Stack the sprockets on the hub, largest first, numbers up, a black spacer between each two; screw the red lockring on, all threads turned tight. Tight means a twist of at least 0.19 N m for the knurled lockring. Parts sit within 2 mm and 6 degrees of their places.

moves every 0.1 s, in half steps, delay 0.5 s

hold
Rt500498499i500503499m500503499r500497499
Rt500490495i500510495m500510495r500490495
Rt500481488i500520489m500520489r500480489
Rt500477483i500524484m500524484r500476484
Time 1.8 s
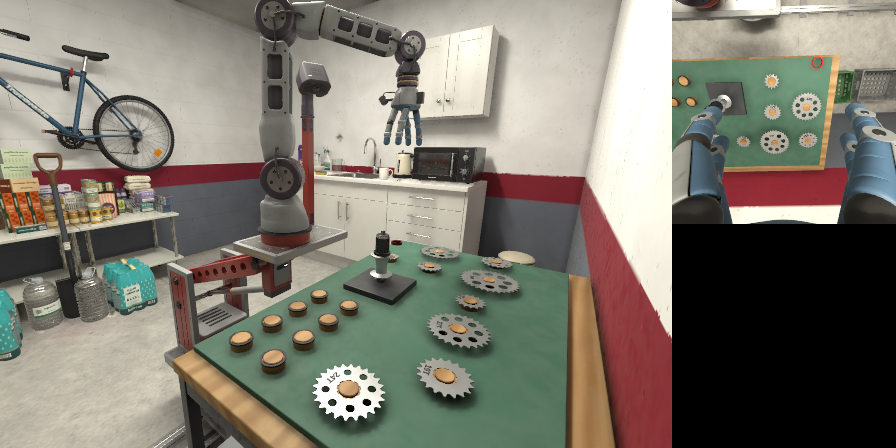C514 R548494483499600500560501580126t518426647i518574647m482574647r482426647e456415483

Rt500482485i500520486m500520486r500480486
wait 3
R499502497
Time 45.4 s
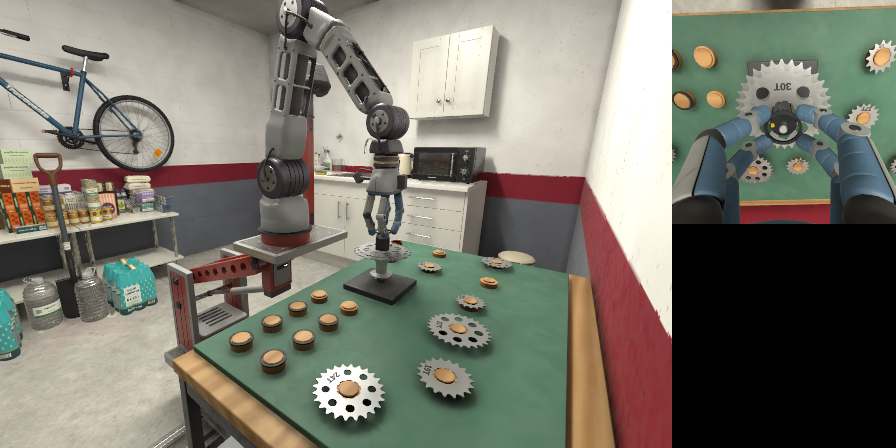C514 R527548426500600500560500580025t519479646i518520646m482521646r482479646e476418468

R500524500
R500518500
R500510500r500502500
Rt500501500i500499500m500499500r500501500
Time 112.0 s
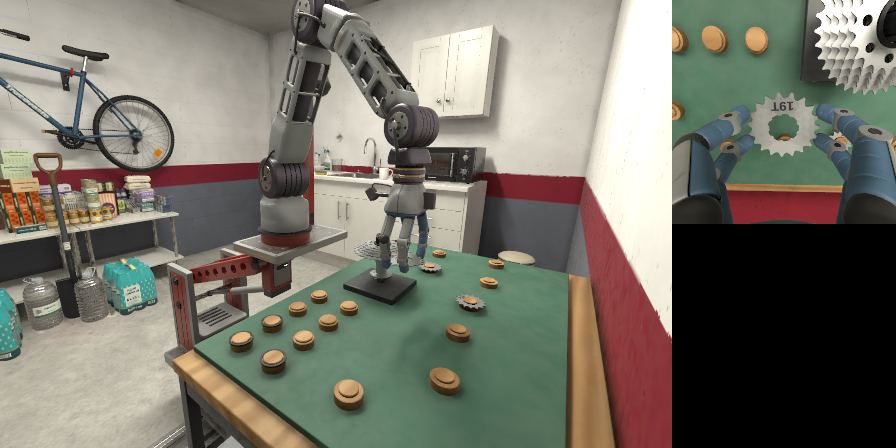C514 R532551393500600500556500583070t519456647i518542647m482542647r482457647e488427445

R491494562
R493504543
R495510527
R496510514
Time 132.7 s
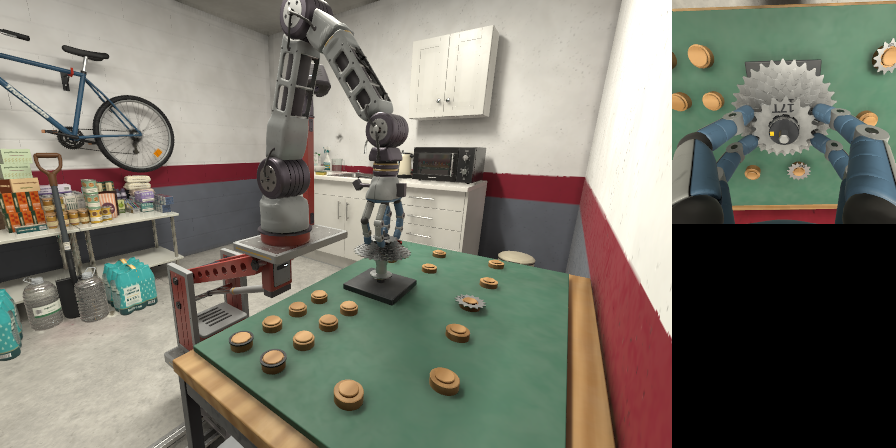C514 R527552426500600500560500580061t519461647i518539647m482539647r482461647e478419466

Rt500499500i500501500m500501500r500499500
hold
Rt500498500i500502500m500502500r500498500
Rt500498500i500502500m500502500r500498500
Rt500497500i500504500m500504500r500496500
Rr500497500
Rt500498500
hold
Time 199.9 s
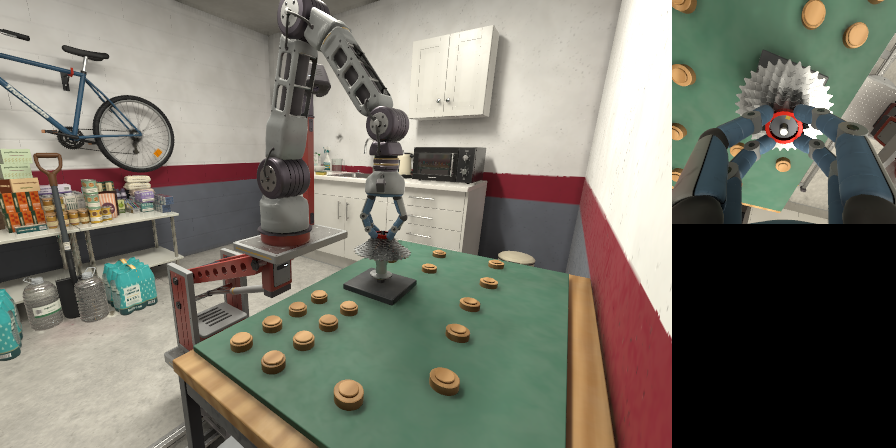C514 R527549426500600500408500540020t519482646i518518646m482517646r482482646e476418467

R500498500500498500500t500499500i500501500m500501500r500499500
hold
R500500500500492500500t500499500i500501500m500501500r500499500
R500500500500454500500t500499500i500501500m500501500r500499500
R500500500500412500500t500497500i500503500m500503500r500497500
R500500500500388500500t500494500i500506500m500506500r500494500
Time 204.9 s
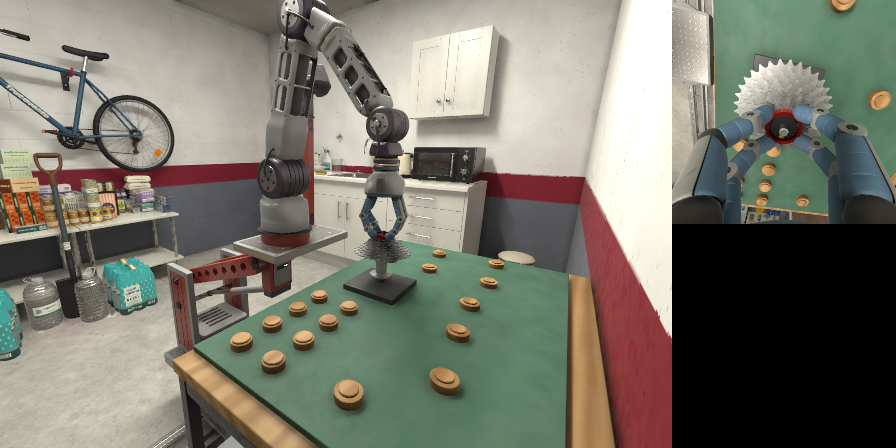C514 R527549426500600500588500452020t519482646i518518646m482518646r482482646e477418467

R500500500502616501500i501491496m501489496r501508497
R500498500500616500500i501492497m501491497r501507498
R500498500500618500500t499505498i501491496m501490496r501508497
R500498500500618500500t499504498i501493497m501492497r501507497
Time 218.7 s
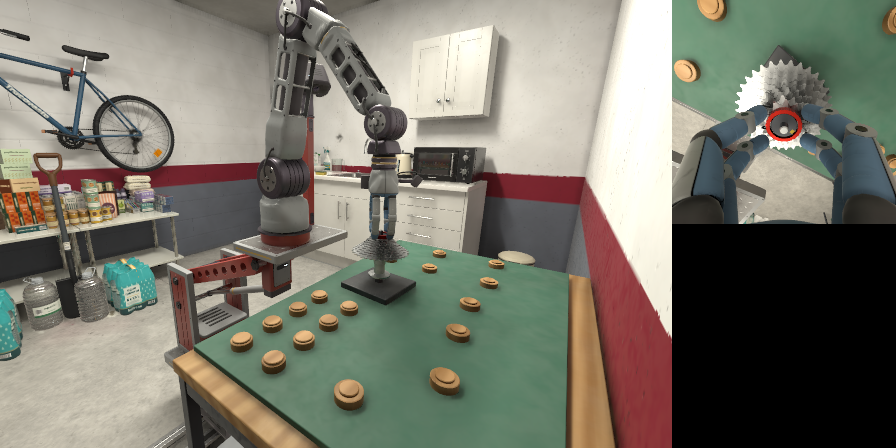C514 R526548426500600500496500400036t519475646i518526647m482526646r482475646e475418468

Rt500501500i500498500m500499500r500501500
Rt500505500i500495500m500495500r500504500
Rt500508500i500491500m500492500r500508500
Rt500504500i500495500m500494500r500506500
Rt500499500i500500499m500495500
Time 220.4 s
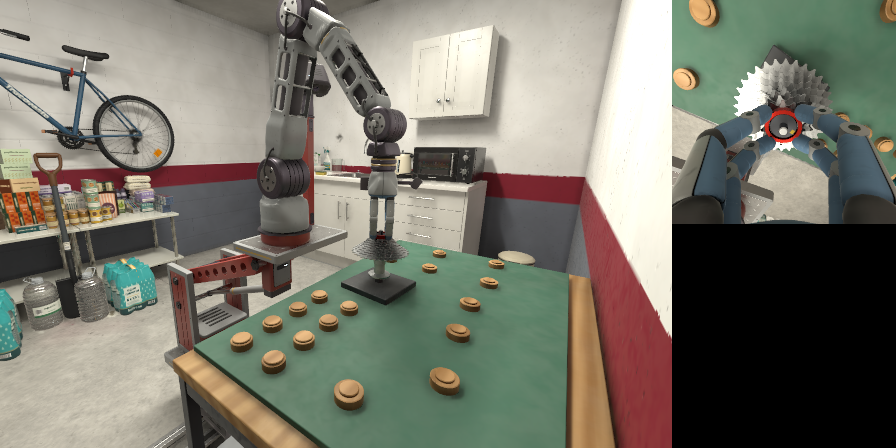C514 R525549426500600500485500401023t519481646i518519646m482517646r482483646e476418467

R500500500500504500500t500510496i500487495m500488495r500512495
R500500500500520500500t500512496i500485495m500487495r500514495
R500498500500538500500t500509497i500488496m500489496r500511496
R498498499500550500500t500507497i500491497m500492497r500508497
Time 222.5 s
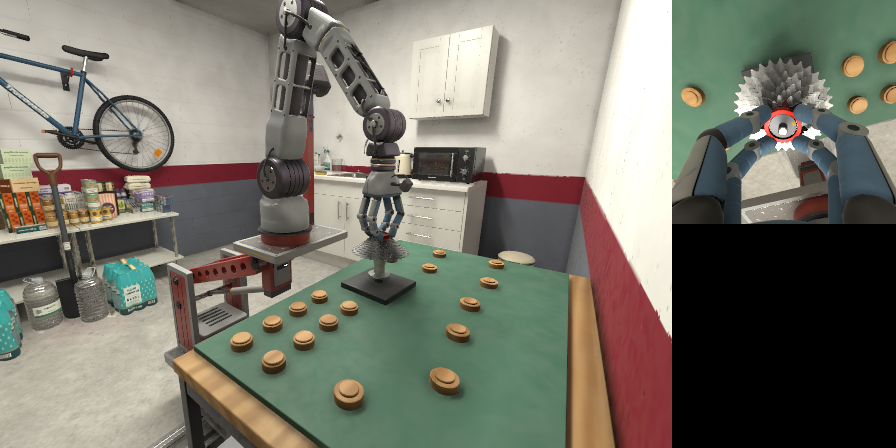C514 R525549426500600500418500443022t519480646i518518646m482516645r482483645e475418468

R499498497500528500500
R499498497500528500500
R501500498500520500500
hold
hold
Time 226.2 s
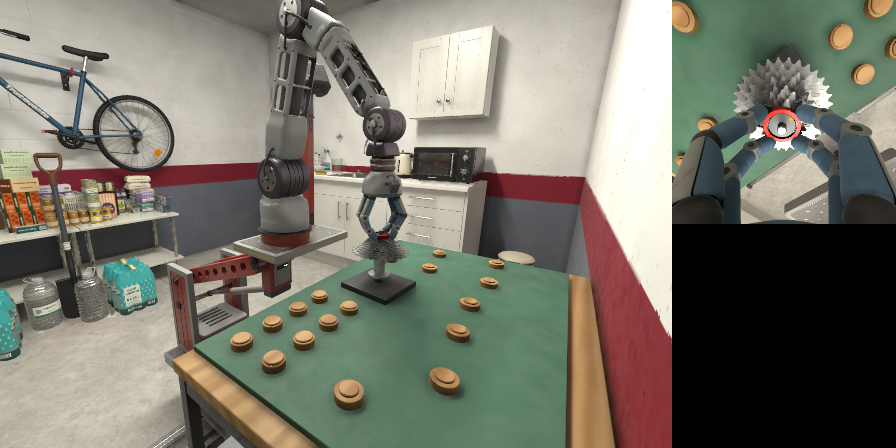C514 R525549427500600501402500478031t520475646i518522646m482517645r482480646e476418468

R500498500t500498500i500502500m500502500r500499500
R500486500t500494500i500506500m500506500r500495500
R500470500t500492500i500508500m500508500r500493500
R500450500i500506500r500494500
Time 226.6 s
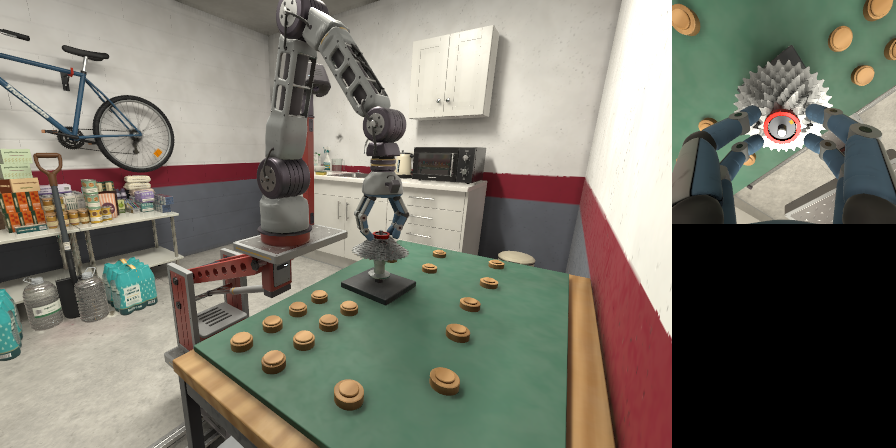C514 R525549426500600501402500478046t519469647i518531647m482530647r482469647e476418467

R500434500
R500420500
R500414500
R500420500
R500432500
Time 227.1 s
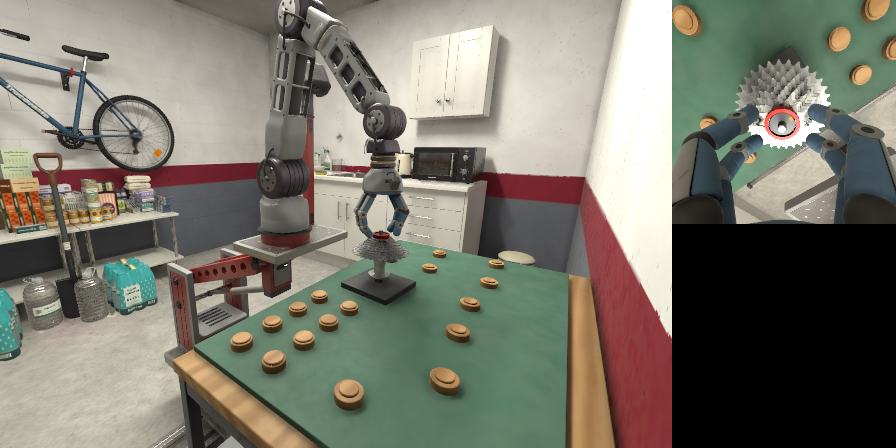C514 R525546426500600501402500478054t519465647i518535647m482534647r482466647e474418469

R500450500
R500464500
R500482500
hold
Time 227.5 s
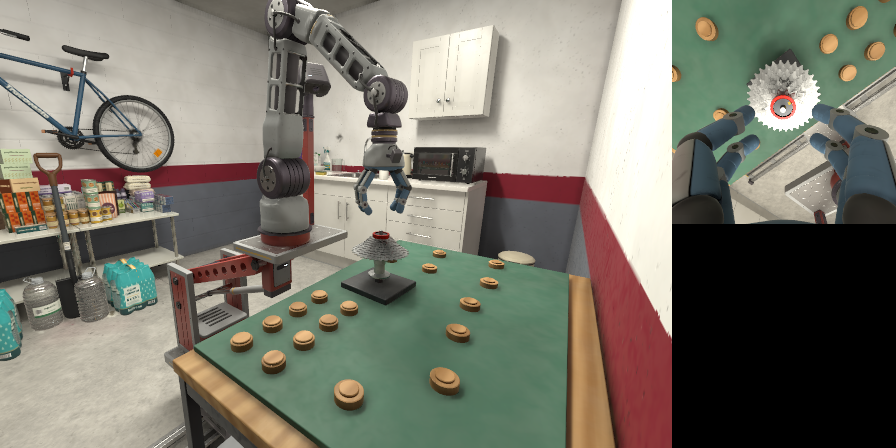C514 R525531426500600500402500478060t519462647i518538647m482538647r482463647e465416476

hold
hold
hold
hold
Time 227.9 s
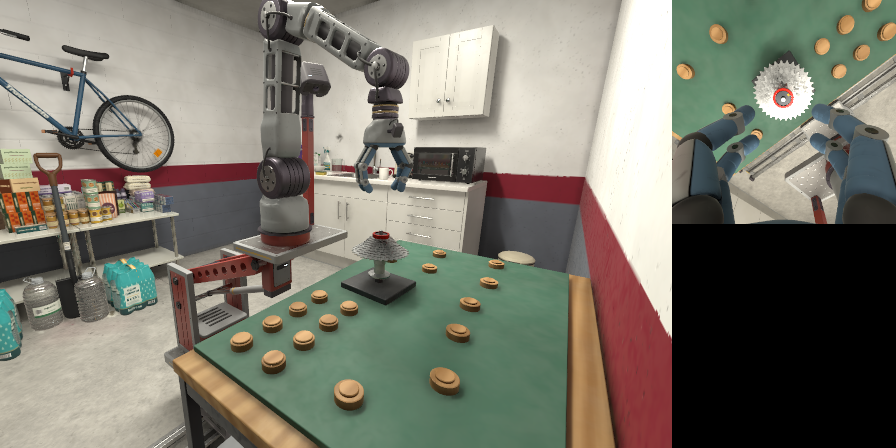C514 R525520426500600500402500478060t519462647i518538647m482538647r482463647e461415480

hold
hold
hold
hold
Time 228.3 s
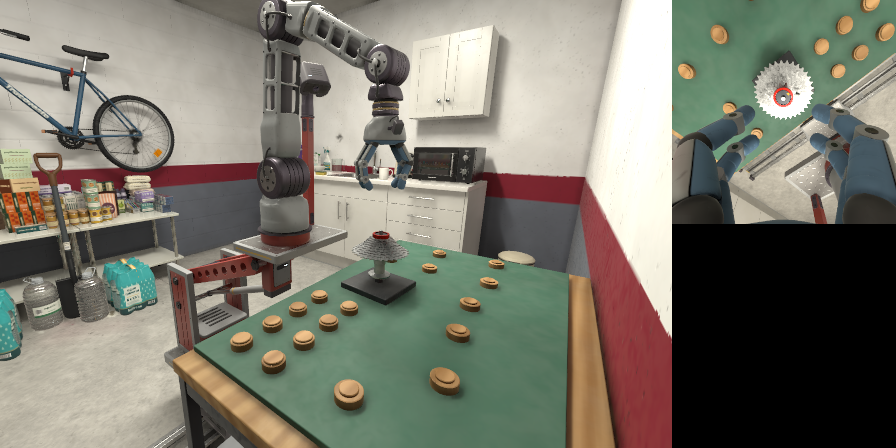C514 R525519426500600501402500478060t519462647i518538647m482538647r482463647e460415480

hold
hold
hold
hold
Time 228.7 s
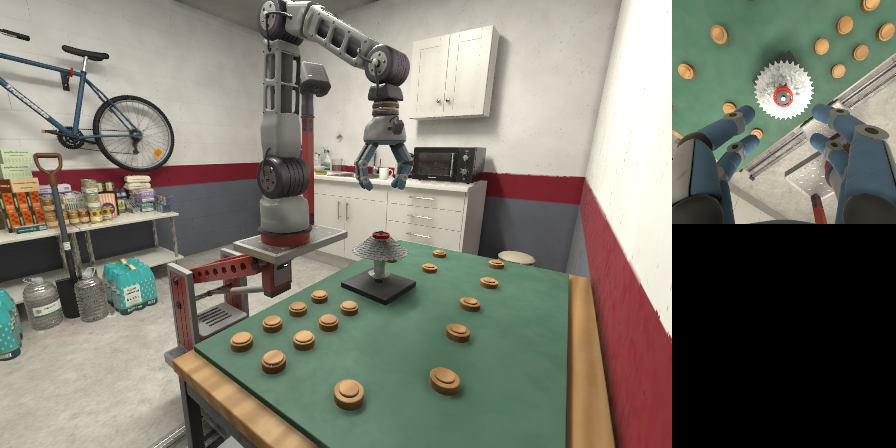C514 R525519426500600501402500478060t519462647i518538647m482538647r482463647e460415480

done
